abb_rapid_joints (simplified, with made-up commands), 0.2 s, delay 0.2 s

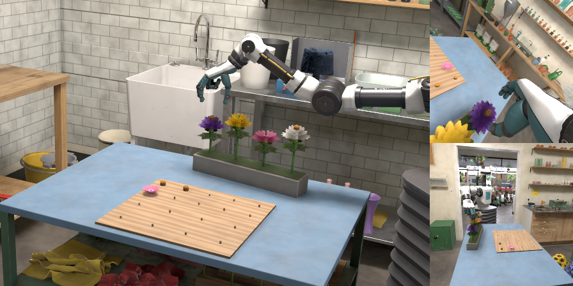R joints 68 44 50 25 -83 -8, 554 -652 1158, 5 0 -100, 92 -38 5, 63, tips 14 8 125, 23 86 126, 7 86 126, -10 41 66, -21 39 60. Torso joints 391. Base. Camera 1245 1324 1702, -32 -89 -32, -95 32 6
MoveAbsJ [68.4,44.3,49.9,25.1,-82.6,-7.6], v10, fine, tool0;
g_MoveTo 63.3;
Set_thumb [14.5,7.7,124.6];
Set_index [23.3,86.2,125.7];
Set_middle [6.5,85.9,125.7];
Set_ring [-10.0,40.6,66.4];
Set_little [-21.5,38.6,59.6];
Set_torso [391.2];
Set_base [0.0,0.0,0.0];

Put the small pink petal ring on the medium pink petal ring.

MoveAbsJ [68.2,44.6,50.0,25.4,-82.6,-7.7], v20, fine, tool0;
g_MoveTo 63.1;
Set_thumb [14.5,7.4,124.7];
Set_index [23.4,87.0,125.6];
Set_middle [6.6,86.3,125.8];
Set_ring [-10.1,40.6,65.8];
Set_little [-21.0,38.6,59.3];
Set_base [-7.9,-6.4,0.5];
